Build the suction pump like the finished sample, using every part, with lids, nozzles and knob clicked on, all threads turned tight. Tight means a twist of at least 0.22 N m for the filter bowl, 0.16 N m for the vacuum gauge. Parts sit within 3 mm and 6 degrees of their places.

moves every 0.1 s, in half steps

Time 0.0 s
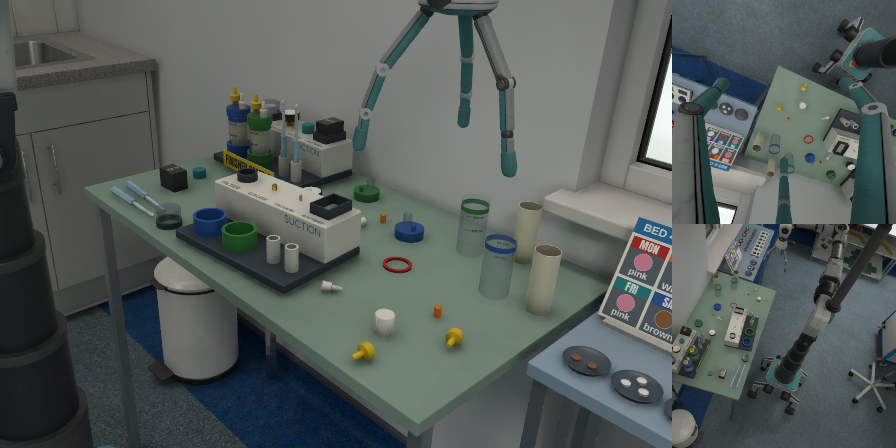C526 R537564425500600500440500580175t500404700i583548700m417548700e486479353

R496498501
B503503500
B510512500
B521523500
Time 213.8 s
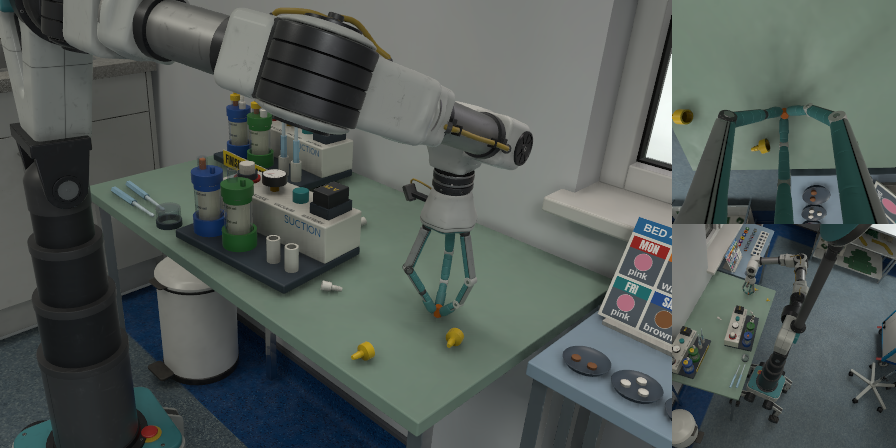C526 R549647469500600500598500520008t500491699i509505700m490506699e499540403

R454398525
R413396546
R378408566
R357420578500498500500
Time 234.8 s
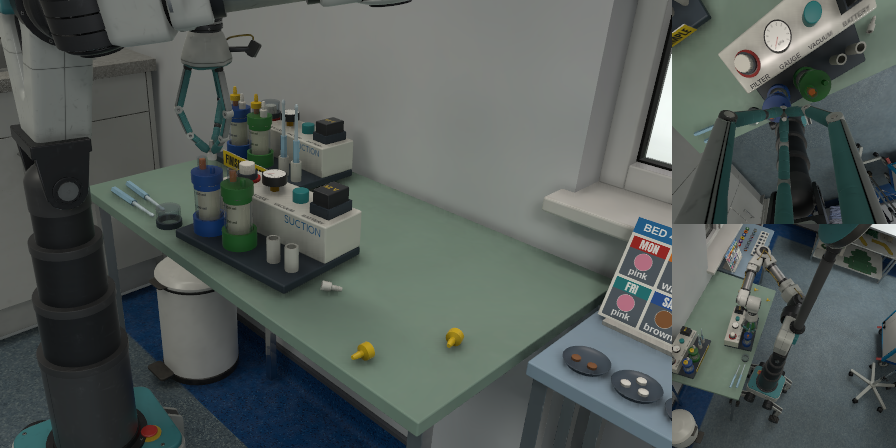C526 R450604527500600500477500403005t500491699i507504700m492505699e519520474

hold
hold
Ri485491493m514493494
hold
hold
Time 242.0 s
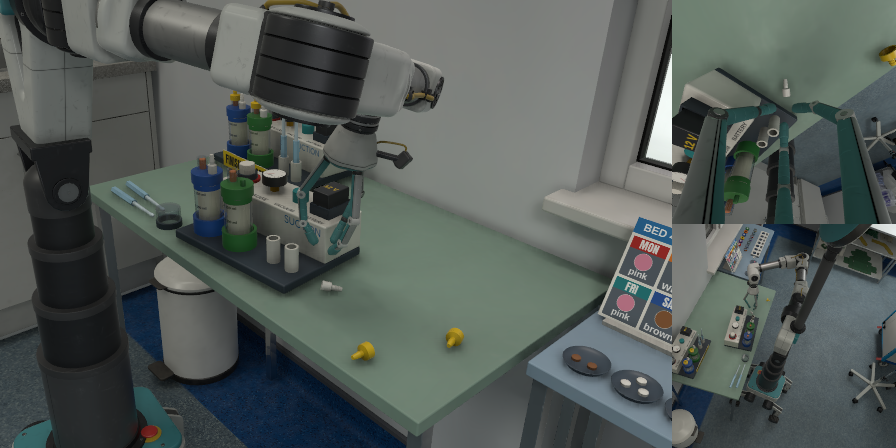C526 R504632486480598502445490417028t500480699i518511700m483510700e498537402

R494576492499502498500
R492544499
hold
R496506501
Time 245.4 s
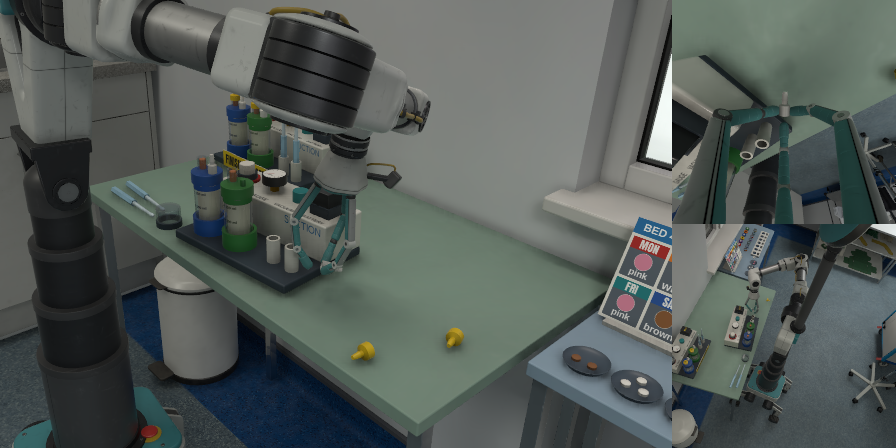C526 R502638485483599501463494407019t500486698i511509698m483510700e499540402

R470452499512410486500
R464460501511406488500
R460466499510404486500
R457470501508404487500
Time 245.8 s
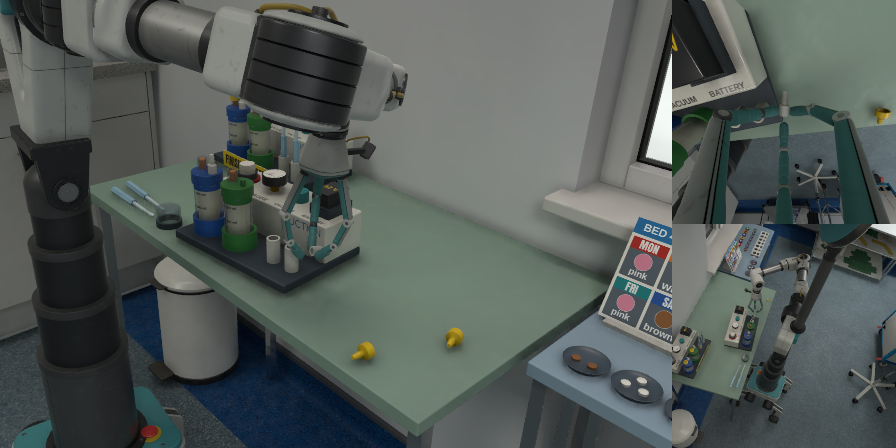C526 R498633485489599500505501400019t500486698i511509698m483510700e497539400

R456472499506404488500
R453474499504404488500e492492489
R451476500504408488500e493492490
R456488499502422489500e495494493
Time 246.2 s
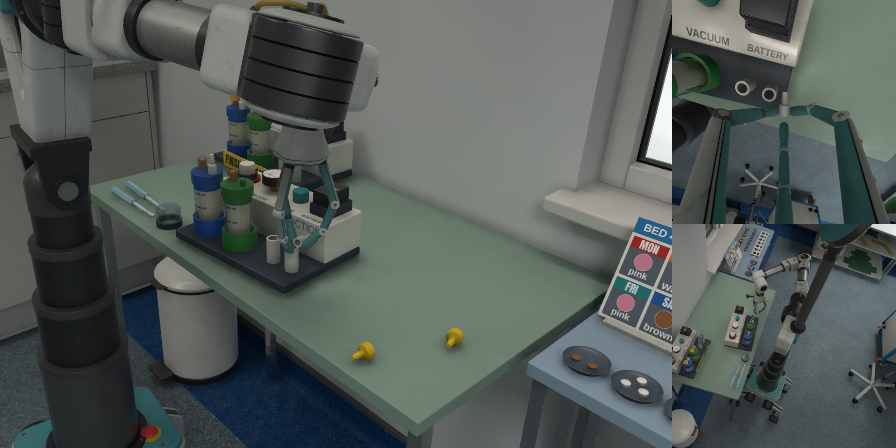C526 R491629485497600500559502419019t500486698i511509698m483510700e496538399

R461502500501440492500e499496498
R473510499499462496500
R484508501500478497500
R491504501
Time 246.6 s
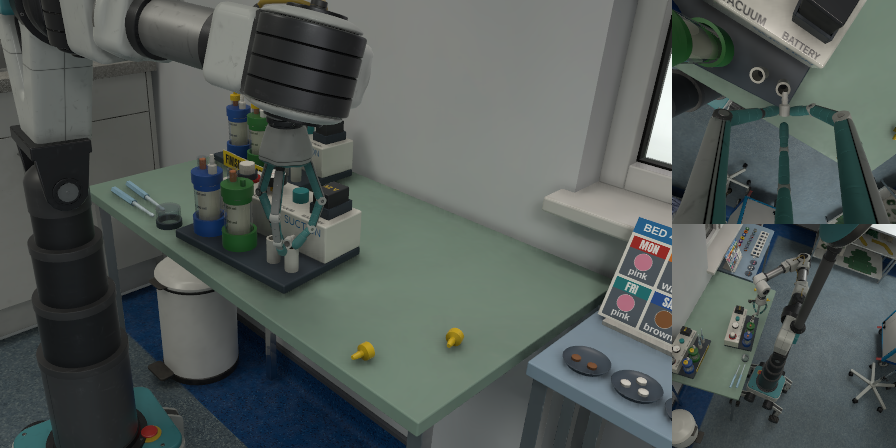C526 R487630485500600500574500433019t500486698i511509698m483510700e497537400

R496500501500496500500
R496500501
hold
hold
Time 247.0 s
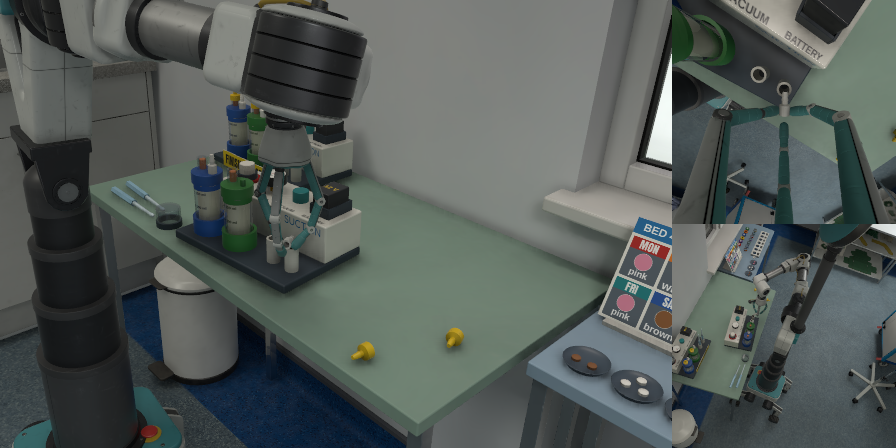C526 R487630485500600500576500434019t500486698i511509698m483510700e497537400

R496510501
R497522502
R497532502
R498536504
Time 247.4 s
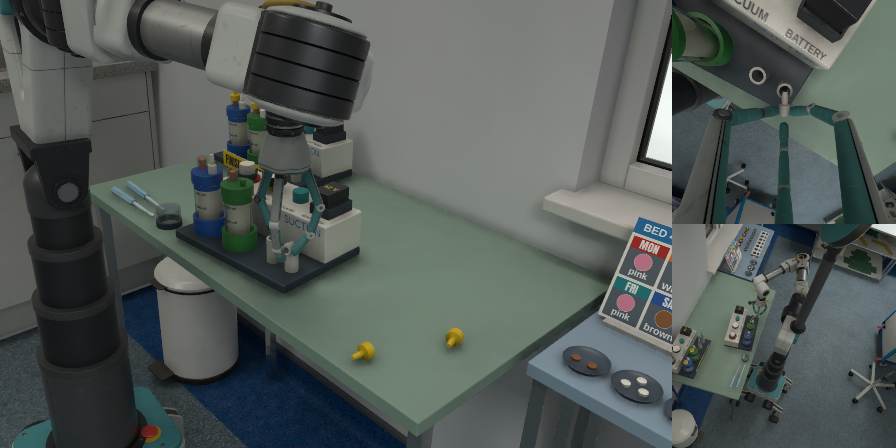C526 R487634485500600500575500434019t500486698i511509698m483510700e498538401

R500536507
R498534511
R501530516
R500528517
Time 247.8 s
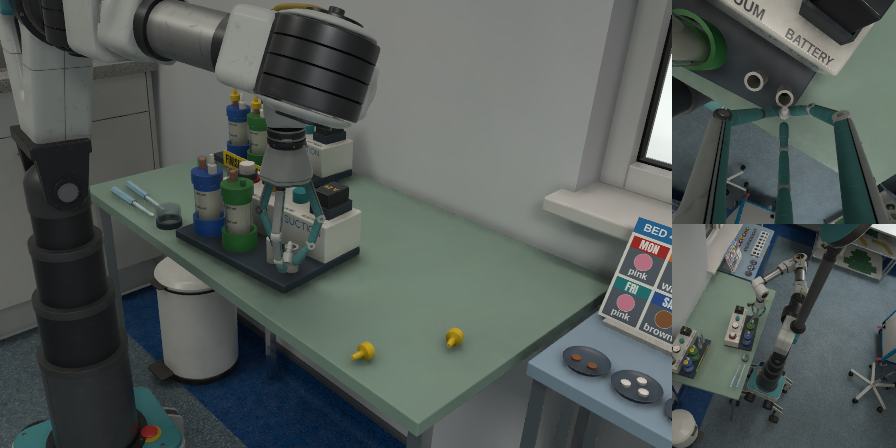C526 R487639487500600500575500434018t500487698i511508698m483510700e500539404

R500522514
R500518510
R498514504
R497512500
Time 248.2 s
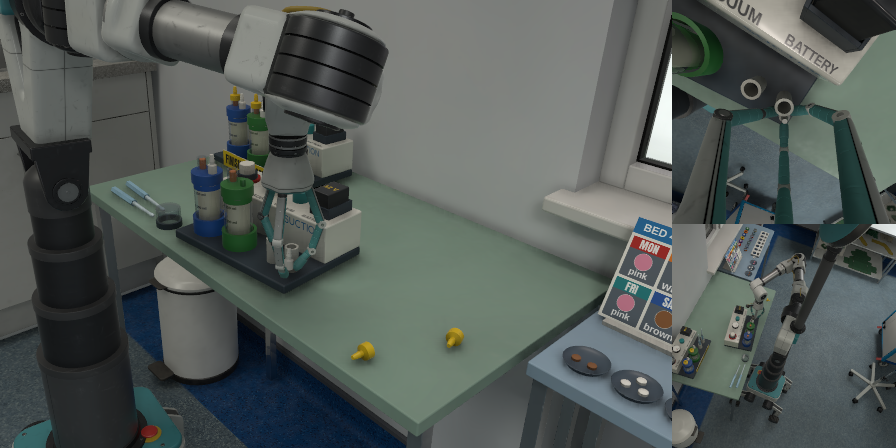C526 R488642488500600500575500434017t500488698i511507698m483510700e502540406

R495510496
R495510493
R496508491
R496504491
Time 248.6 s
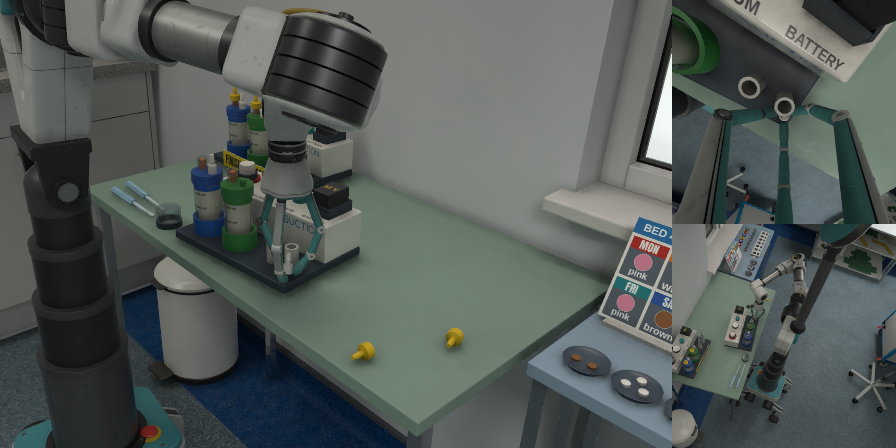C526 R487644487500600500575500434017t500488698i511507698m483510700e502540406

hold
hold
hold
R497500500
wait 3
Rt500503499i497496498
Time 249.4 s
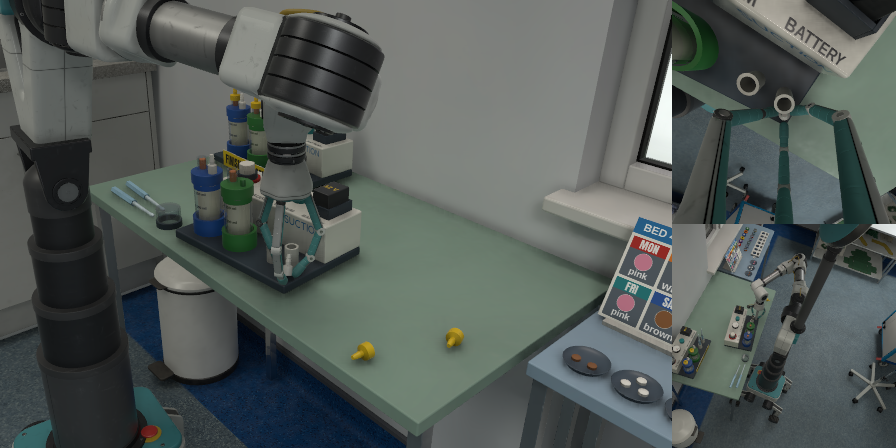C526 R487644486500600500575500434017t500488698i511507698m483510699e501540405

Rt500501500i499499500
Rt500499500i501500500
Ri501501500m498501500
Rt500498500i502501500
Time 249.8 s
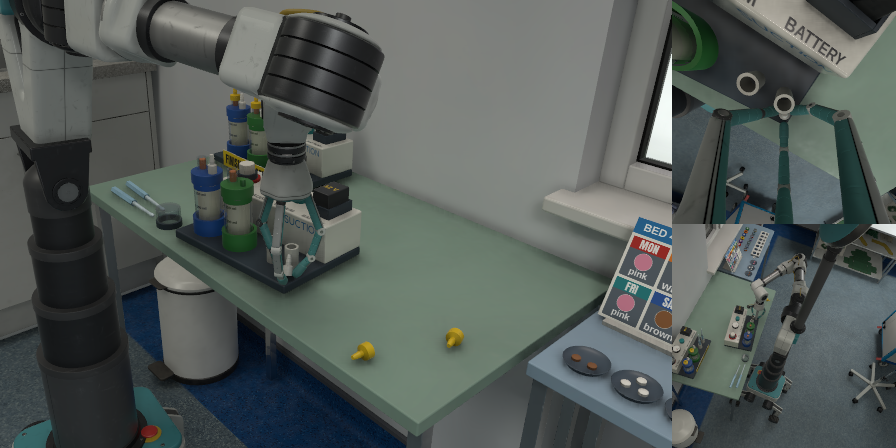C526 R487644486500600500575500434019t500486698i512508698m483510699e501540405

Rt500497500i502501500m497502500
R496496501t500496500i503502500m495503501
Ri503501500m494503501
Rm495503501
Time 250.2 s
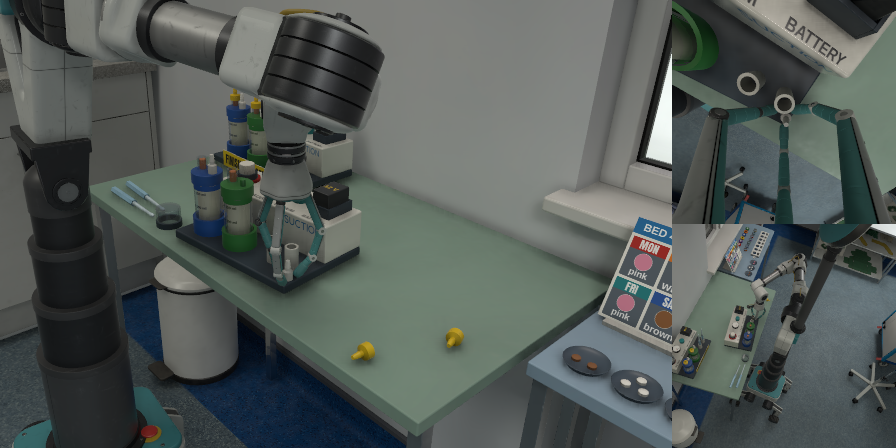C526 R487644486500600500575500434027t500482698i515510698m479512699e501540405

R498498501m496502500
Rt500499500m500501500
R498498501t500497501i502501501m502499500
R498496501t500496501i503502501m504498500
R497490502t500496501
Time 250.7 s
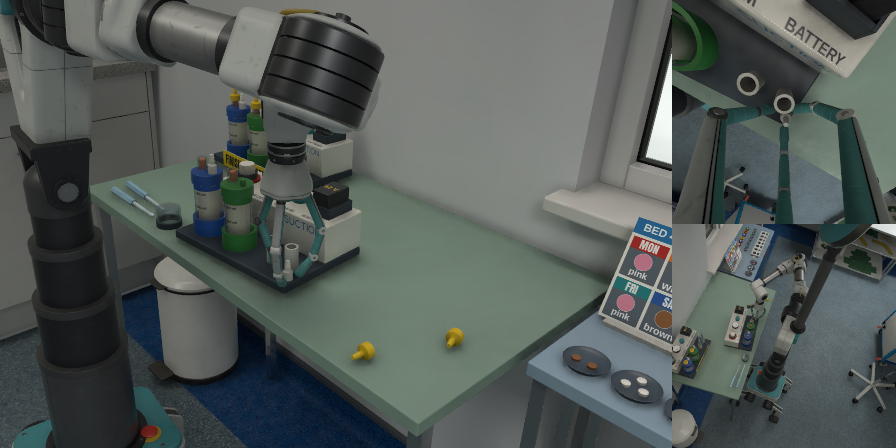C526 R487644486500600500575500434032t500479699i518511699m478513700e501540405

R498486504m503498500
R497482507i501500500m501499500
R499480508i501500500
hold
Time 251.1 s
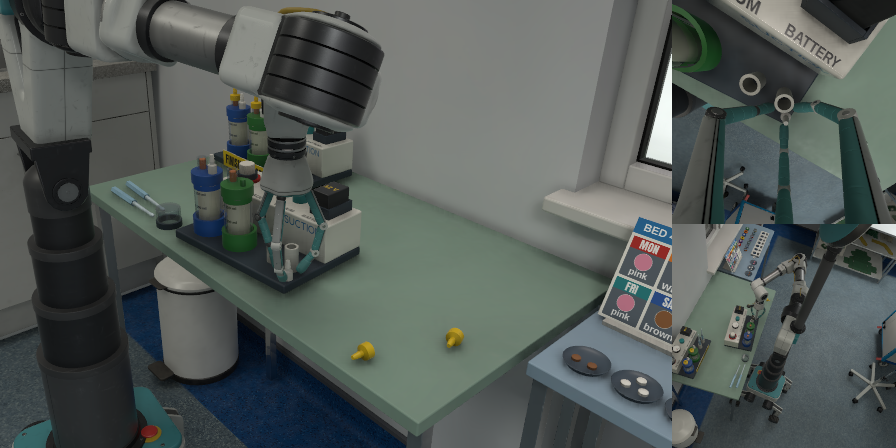C526 R487642487500600500575500434033t500477699i519511699m480512700e501540405

R498488504
hold
hold
hold
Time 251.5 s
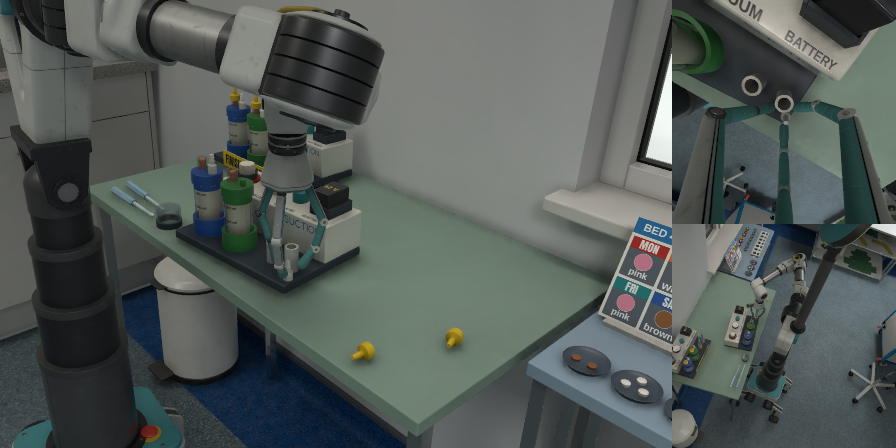C526 R487641487500600500575500434033t500477699i520512699m480512700e501540405

hold
Rt500504500i496498500m504497500
hold
Rt500504500i496498500m505497500
Rt500504500i496497500m505498500
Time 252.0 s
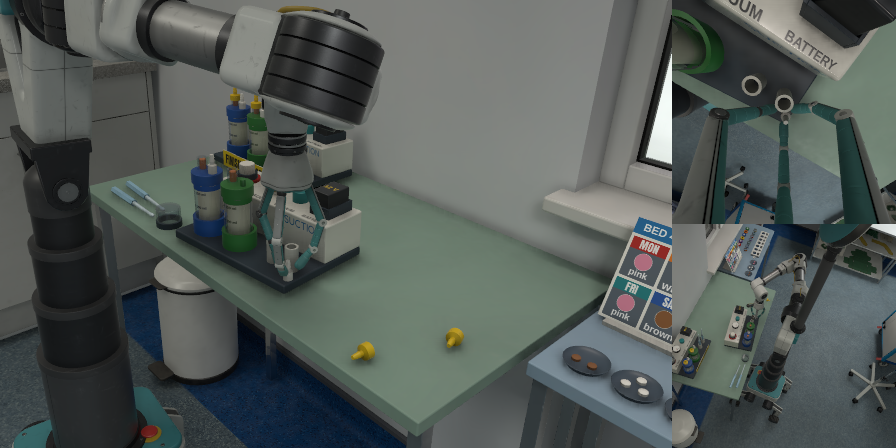C526 R487641487500600500575500434023t500482699i516509699m485508700e501540405

Rt500504500i496497500m505498500
Rt500504500i496497500m505498500
Rt500504500i496498500m504497500
Rt500504500i496498500m504497500
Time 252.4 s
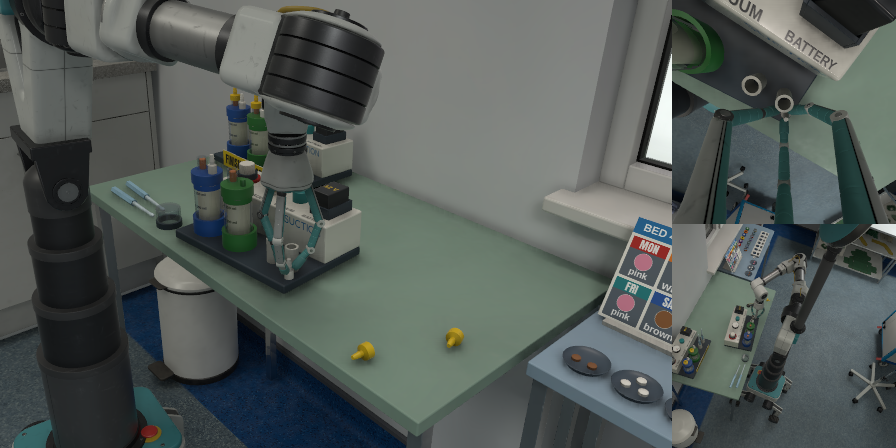C526 R487641487500600500575500434012t500487699i511506700m490506700e501540405

Rt500504500i500501500m501500500
Rt500504501i500501500
Rt500504501
Rt500505500
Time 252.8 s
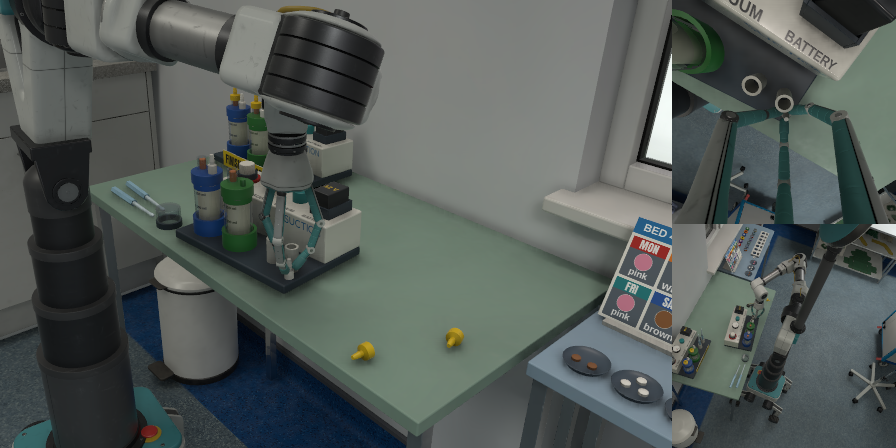C526 R487641487500600500575500434009t500492700i511507700m490506700e501540405

Rt500502499i498499499m502499499
Rt500505498i493495497m508495497
Rt500507497i490494496m510493496
Rt500508497i490494496m510494496
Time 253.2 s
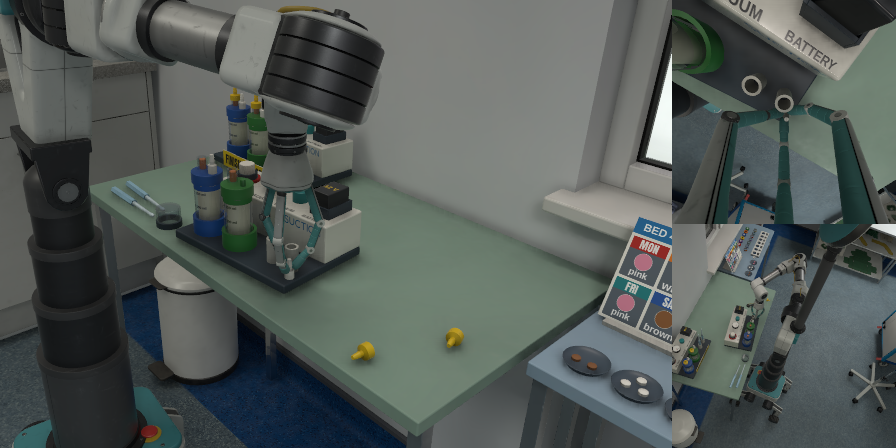C526 R487641487500600500575500434005t500494699i510506699m492505699e501540405

Rt500509497i488494496m511494496
Rt500509496i487493495m513493495
Rt500510496i486493495m514492494
hold
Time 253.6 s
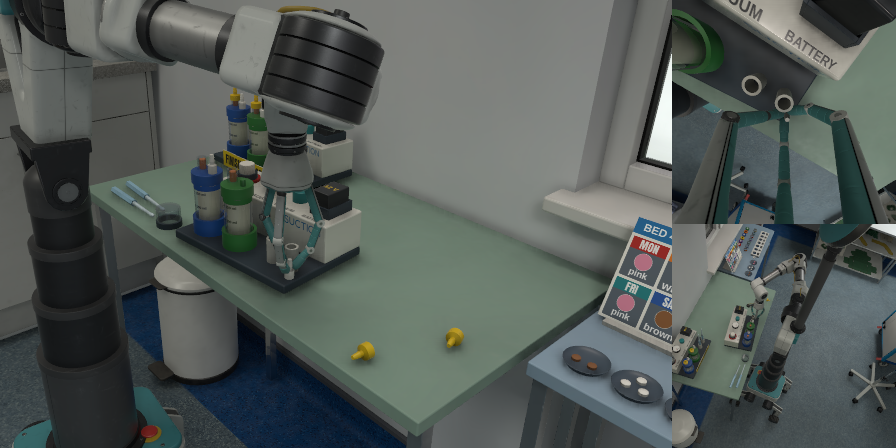C526 R487641487500600500575500434005t500495698i510506699m492505699e501540405

hold
Rt500504498i493496497m507496497
Rt500499500i500499500m500500501
Ri501500500m499501500
Rt500499500i501501500m498501500
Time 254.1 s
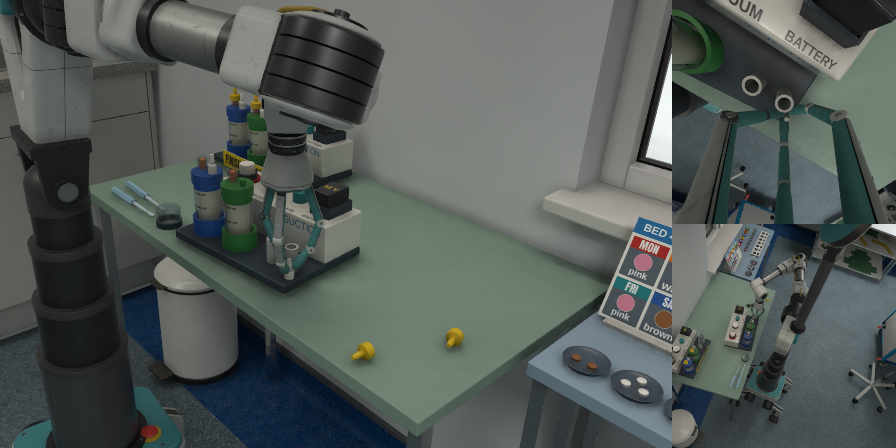C526 R487641487500600500575500434007t500493699i511506699m491505700e501540405

Rt500498500i502502500m498501500
Rt500497500i502502500m497502500
Rt500490500i506504500m494504500
Ri505503500m494503500
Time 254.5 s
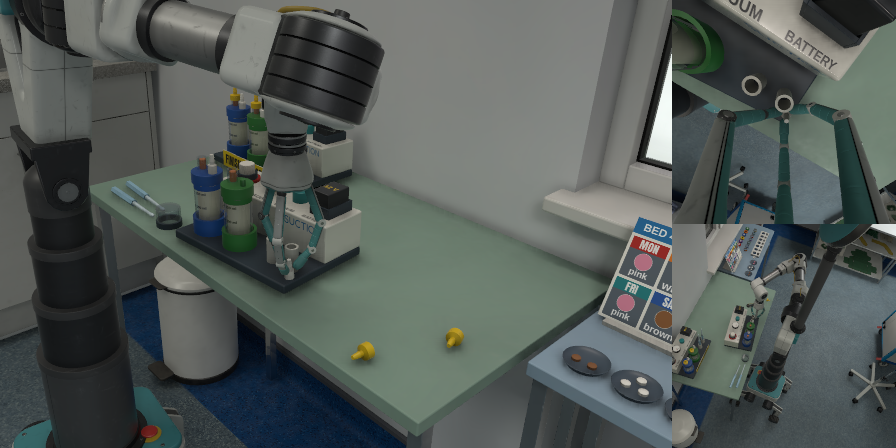C526 R487641487500600500575500434013t500491699i513508699m488507699e501540405

Ri502501500m497502500
Rt500498500i499499500m499500500
Rt500499501
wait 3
Rt500503500i498499500m502499500
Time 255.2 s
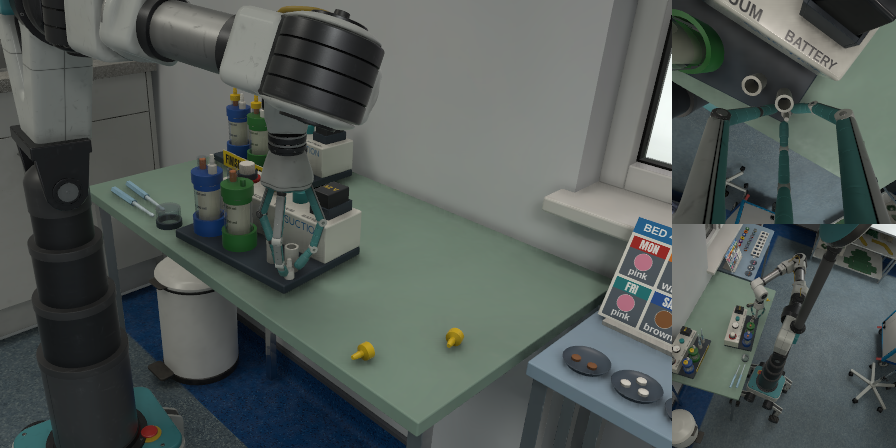C526 R487641487500600500575500434024t500482700i516509699m484509699e501540405

Rt500506500i496498500m504498500
Rm504498500
Rt500506500i496498500m504498500
Rt500506500i497498500m504498500
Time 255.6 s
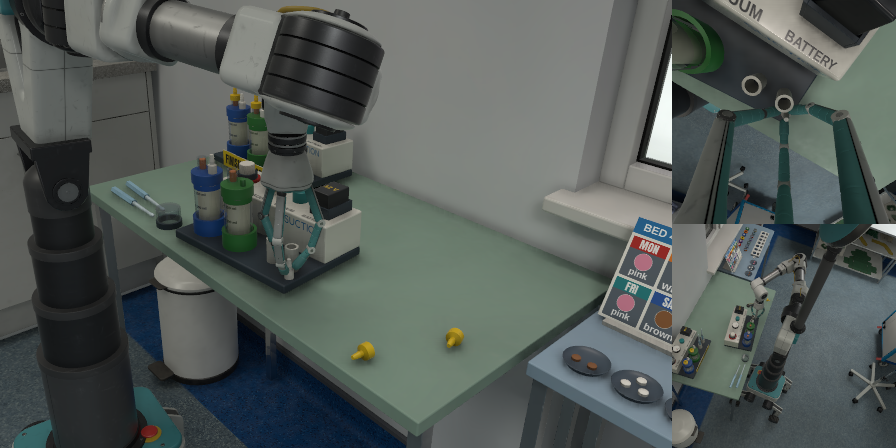C526 R487641487500600500575500434011t500490700i511507699m489507699e501540405

Rt500506500i497498500m504498500
Rt500506500i496498500m504497500
Rt500500499m499500500
Rt500503499i499500500m501499499
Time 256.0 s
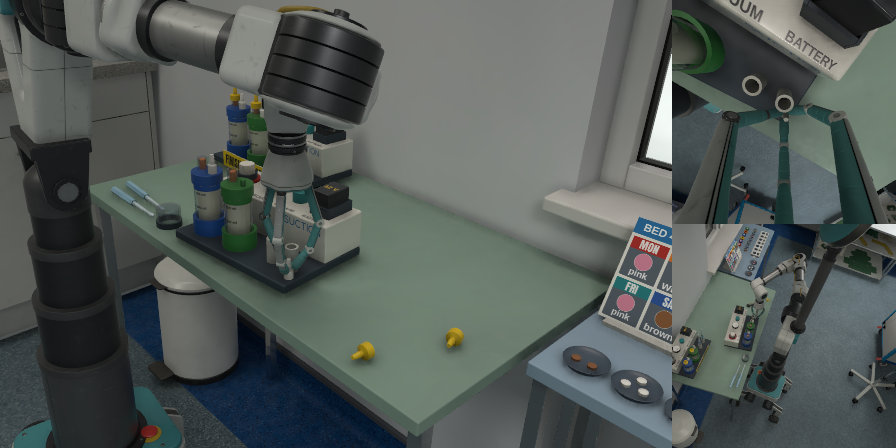C526 R487641487500600500575500434008t500492700i510506700m489506700e501540405

Rt500507497i494497497m507496497
Rt500511496i489494495m513493495
Rt500509497m512493496
Ri490493496
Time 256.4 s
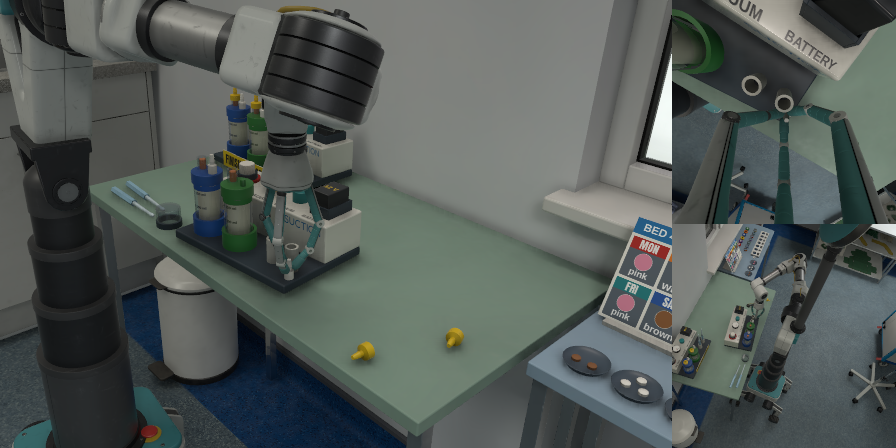C526 R487641487500600500575500434005t500495699i509506699m491506699e501540405

hold
Ri489493496
Rt500509497m512494496
hold
Ri488493495m513493495
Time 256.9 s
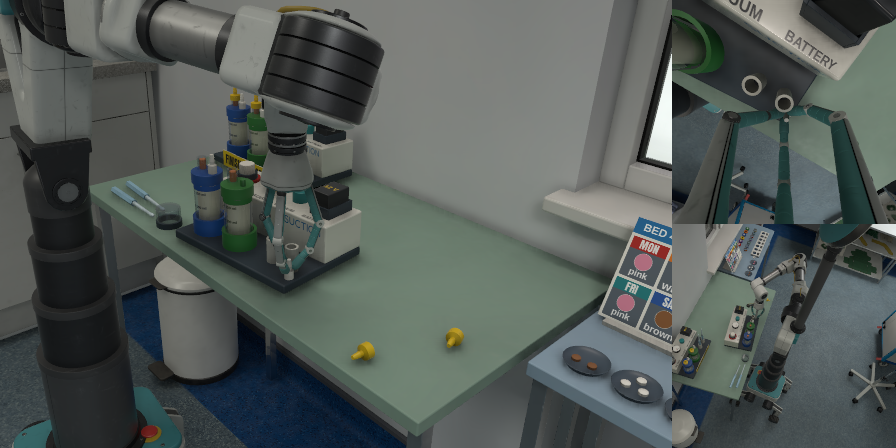C526 R487641487500600500575500434005t500495699i509506699m491506700e501540405

hold
R498494501i487492495
R497468502m514493495
R495434503502502499500t500510496m514493494
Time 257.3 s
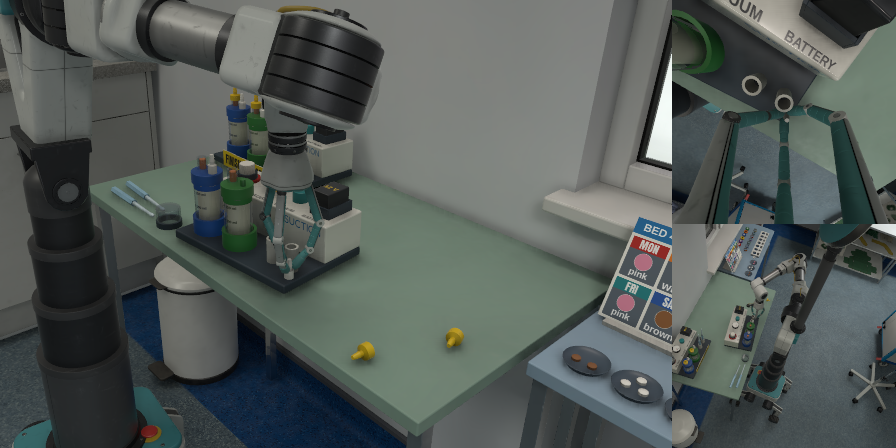C526 R487640487500600500575500434005t500495699i509506699m491506700e501539405

R486398515502520499500i486492494
R476374529500540500500
R464376550500562500500i485492494m515492494e529466538
R455390568498576501500
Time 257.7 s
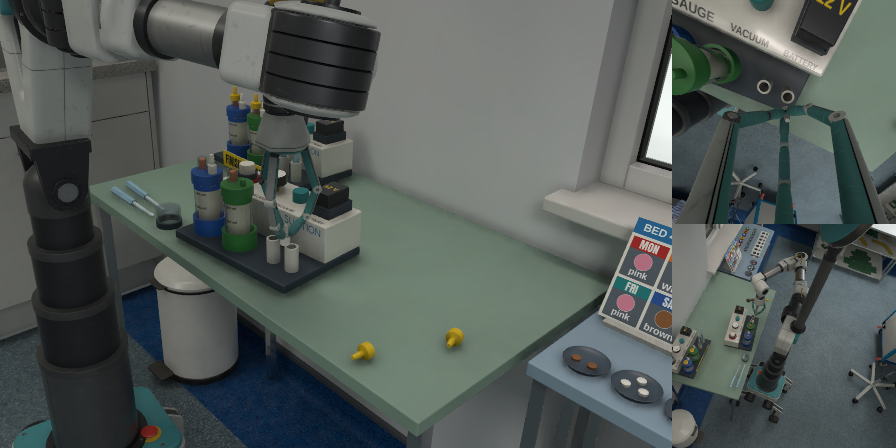C526 R485623491500600501564500423004t500496699i509506699m491506699e501536405

R446410579498584501500
R439422584498588501500
R431426587500590500500
R427430585500588500500
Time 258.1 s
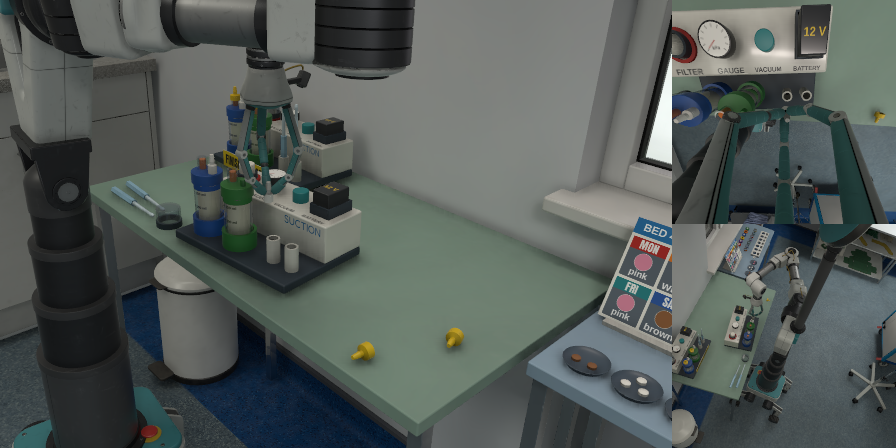C526 R477610503500600500524500403004t500496699i509506699m491506699e512530423

R431450572500574500500
R441472556500556500500e526472597
R456492535500536500500
R472498519
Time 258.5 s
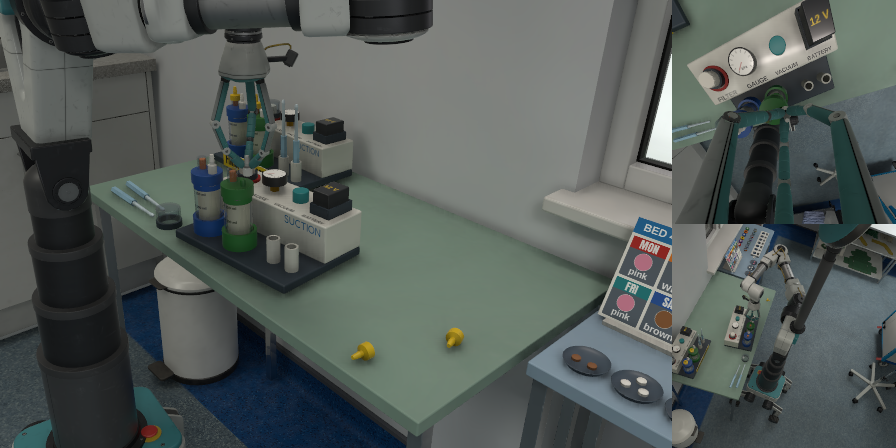C526 R468605513500600500490500401004t500496699i509506699m491506699e518525442

hold
Ri485493494
hold
hold
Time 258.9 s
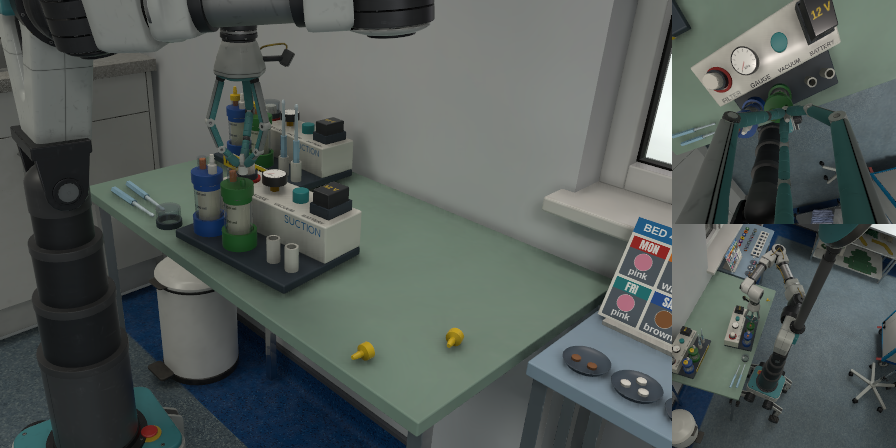C526 R466605514500600500486500401004t500496699i509506699m491506699e519524444

R498500501498500501500
R502502506490500510500
R505506511481500518500
R507508514474500525500
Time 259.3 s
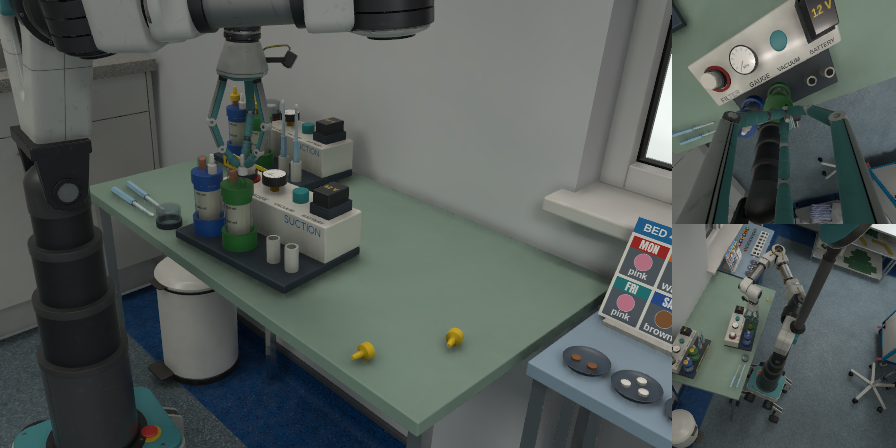C526 R466605514496600496486496401004t500496699i509506699m491506699e519525445

R510510515472500527500i484494494m516493494
R507512514471500525500
R506512513477500519500
R503512508485500513500
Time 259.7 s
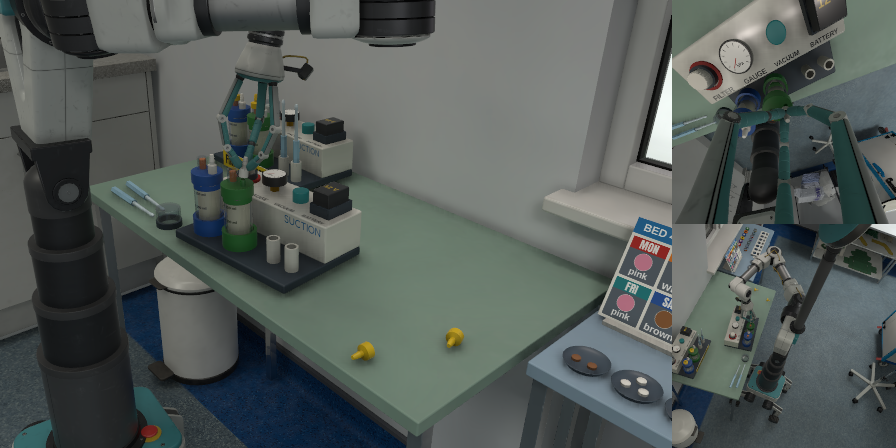C526 R467607515483597481488479403004t500496699i509506699m491506700e520529451

R500508503
R496504498497500502500
R495502496
R493500497
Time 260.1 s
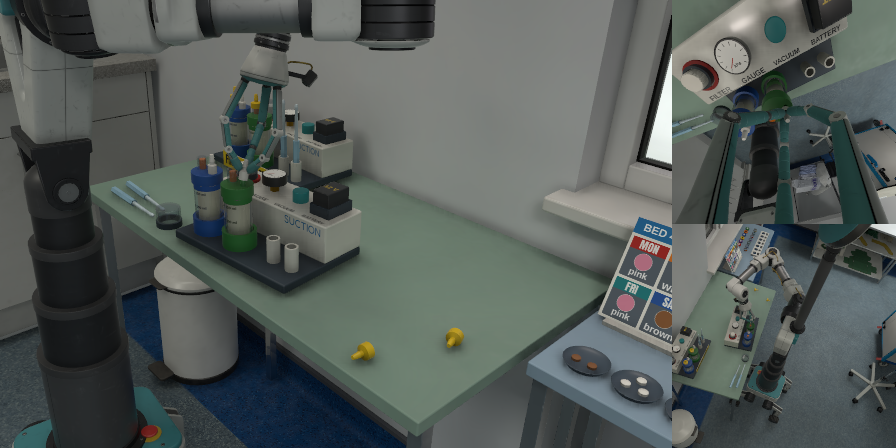C526 R467608515480596478489476404004t500496699i509506699m491506700e520530452

R492498496509500492500
R489496491519500485500
R486496488527500476500
R484498487532500473500
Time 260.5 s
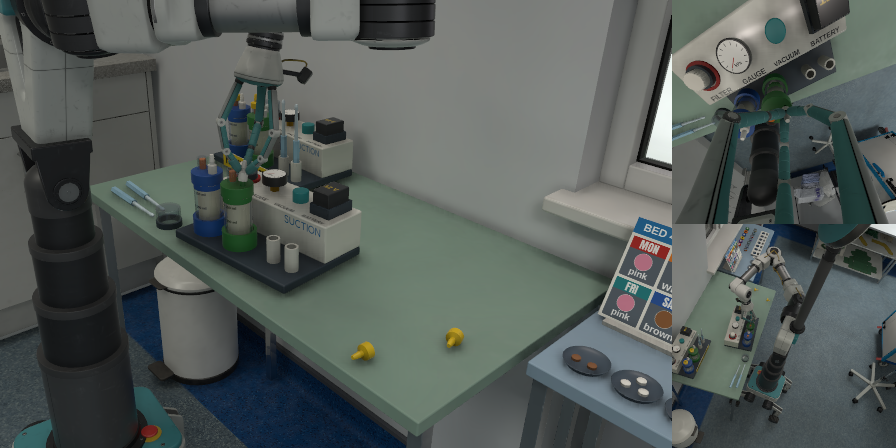C526 R467608515486598485487483402004t500496699i509506699m491506700e520529449

R485498489529500475500
R488500494525500480500t501508497i485493494m516493493e490490458
R492500496515500487500e494490467
hold
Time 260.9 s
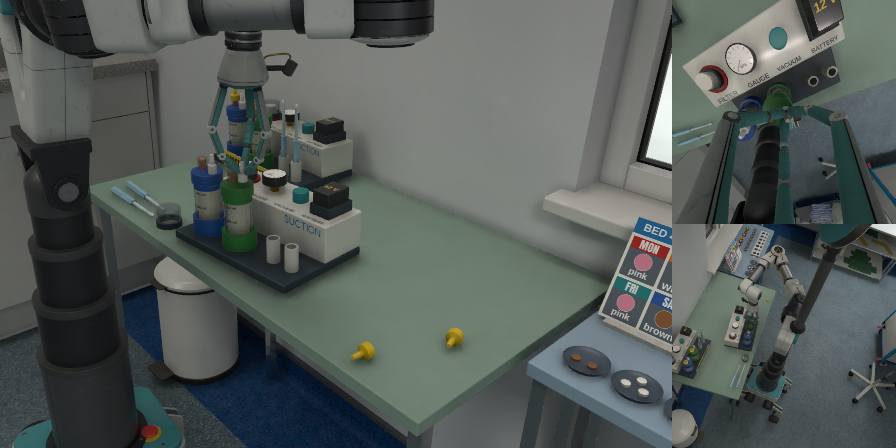C526 R466608514498600499486498401004t500496699i509507699m491506699e519527444

hold
hold
hold
R496508501
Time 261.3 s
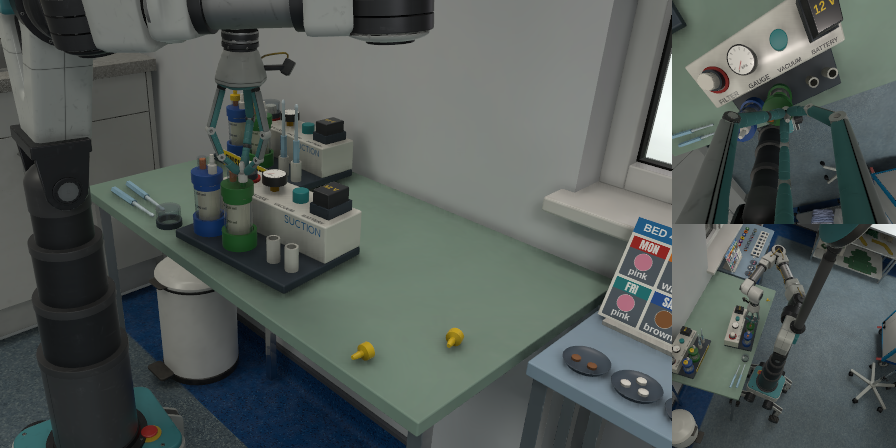C526 R466608514499600500486500401004t500496699i509507699m491506699e519526443

R496514501
R496520501
R497524502
R497526502
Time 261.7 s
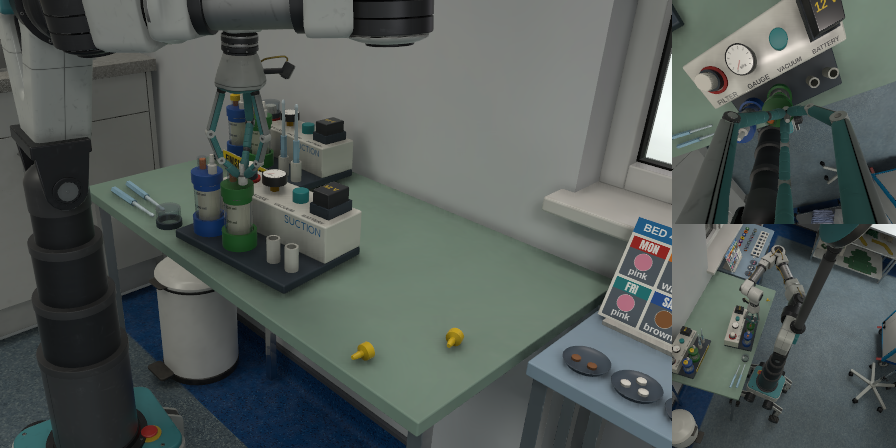C526 R466610514499600500486500401005t500496698i510507699m491507699e519527444

R497530502
Rt500510497i486491495m514490495
hold
R497514500
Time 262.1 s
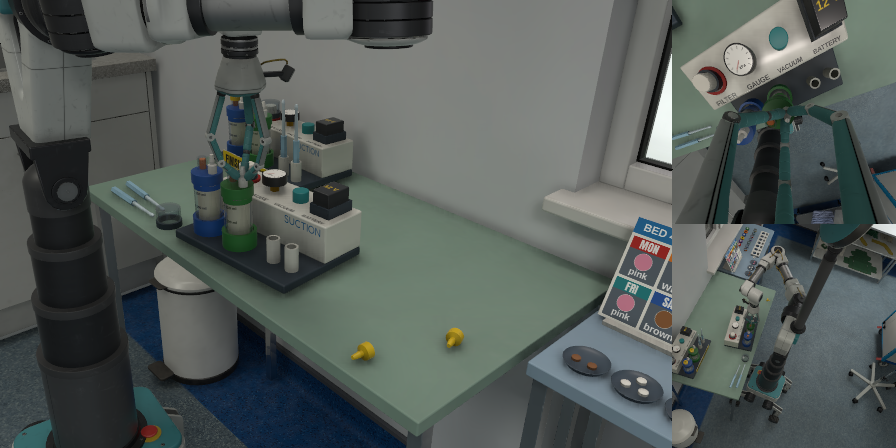C526 R466611514500600500486500401005t500496699i510507698m492507698e519528444

R497506500
R497502500
R496498501
R496498501
hold
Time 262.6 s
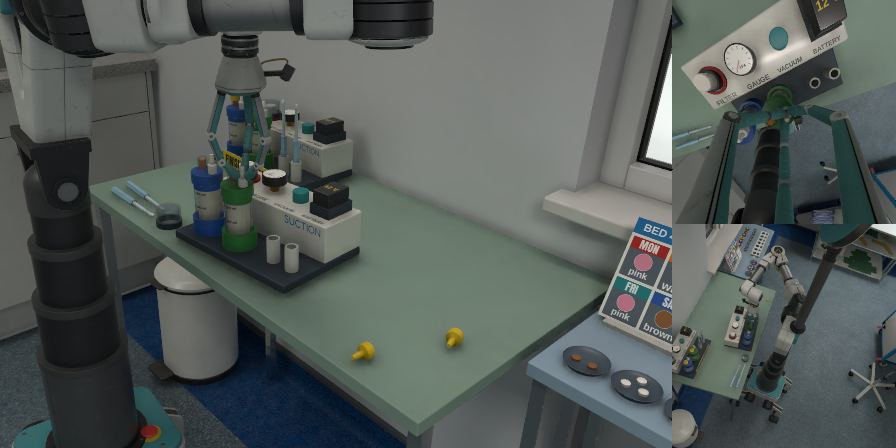C526 R466610514499600500486500401005t500496699i510506699m491506699e519528444

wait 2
Rt500505498i493496497m507495497
Rt500500499i499500500m501500500
Rt500499500i501501500m499501500
Rt500498500i502501500m498501500
Rt500498500i502501500m498501500
Rt500497500i503502500m497502500
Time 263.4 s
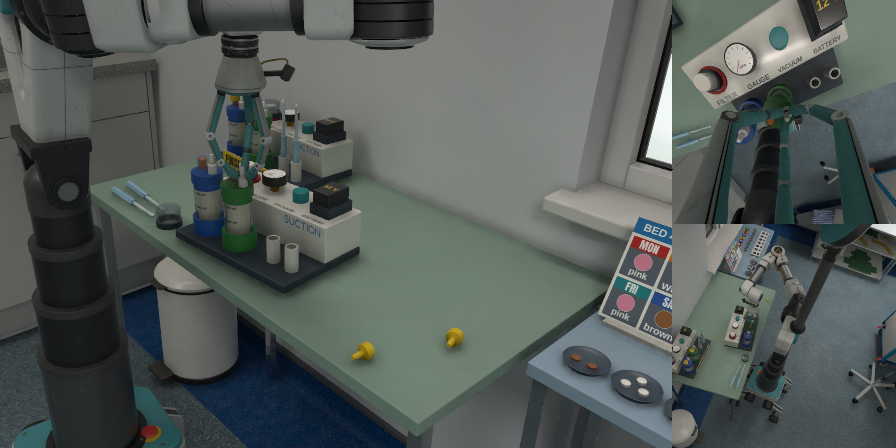C526 R466611514499600500486500401009t500493699i512507699m489507699e519528444

Rt500488500i508505500m492504500
Ri508505500m494503500
Rt500493500i504502500m497501500
Ri499499500m501499500
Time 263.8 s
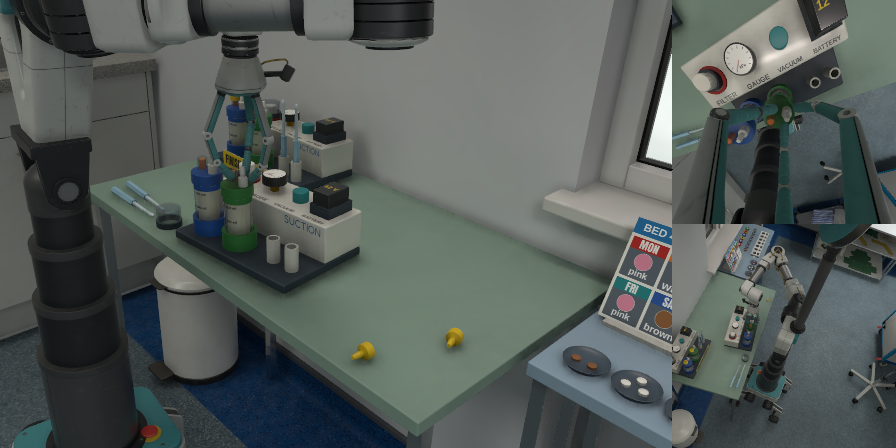C526 R466611514499600500486500401027t500482699i519511699m483510699e519528444

Ri496498500
hold
hold
hold
R505468494t500493500i506503500m494503500
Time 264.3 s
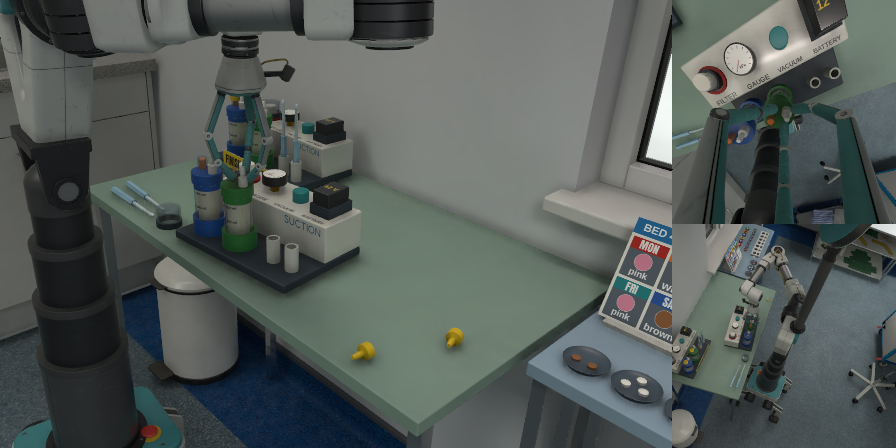C526 R466611514499600500486500401023t500482699i516510699m485509699e519528444

R519442485500496500500t500491500i507504500m493504500
R553442463502480499500
R586466438502462499500m497501500
R611504418500444500500
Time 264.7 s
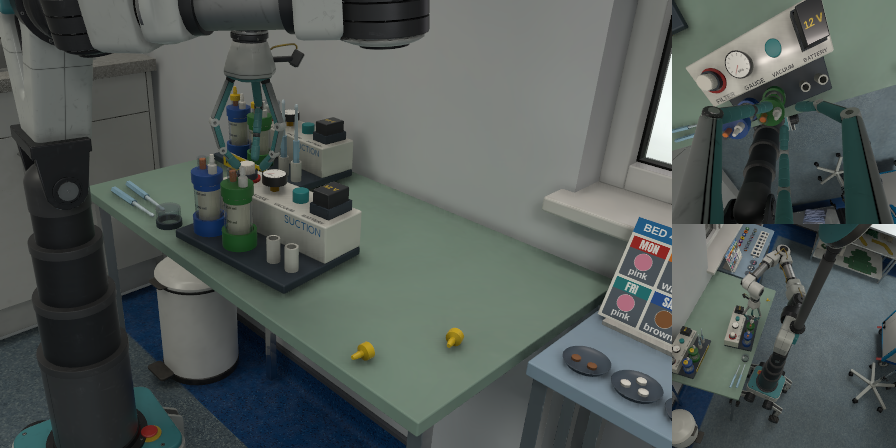C526 R472604510499600500494500400040t500473699i522513699m478513699e516527432

R626530408499434498500
R628546404499426498500
R629552405499420498500
R629554405500416497500
